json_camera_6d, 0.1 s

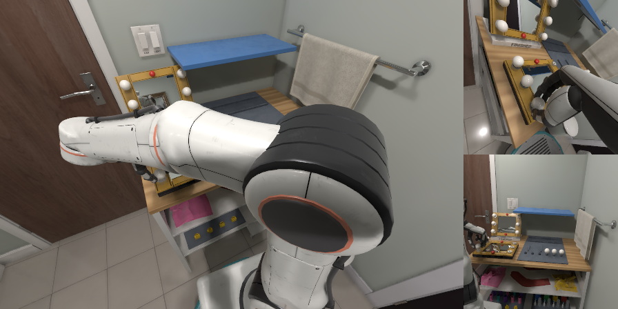R -249 62 647, -1 71 71, 41 -64 65, 29, tips 22 40 176, 34 90 178, 8 89 177, -15 61 79, -31 60 73. Base. Head -20 45. Camera 584, 0 -71 -71
{"arm": {"position": [-0.249, 0.062, 0.647], "rotation": [-0.913, -0.295, 0.282, 0.409, -0.643, 0.647], "gripper": 0.029, "thumb": [0.022, 0.040, 0.176], "index": [0.034, 0.090, 0.178], "middle": [0.008, 0.089, 0.177], "ring": [-0.015, 0.061, 0.079], "little": [-0.031, 0.060, 0.073]}, "base": [0.000, 0.000, 0.000], "head": [-0.342, 0.784]}

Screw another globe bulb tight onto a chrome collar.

{"arm": {"position": [-0.248, 0.060, 0.646], "rotation": [-0.634, -0.543, 0.550, 0.773, -0.446, 0.451], "gripper": 0.014, "thumb": [0.024, 0.062, 0.170], "index": [0.032, 0.080, 0.175], "middle": [0.008, 0.080, 0.174], "ring": [-0.015, 0.062, 0.079], "little": [-0.031, 0.060, 0.073]}, "base": [0.000, 0.000, 0.000], "head": [-0.341, 0.784]}
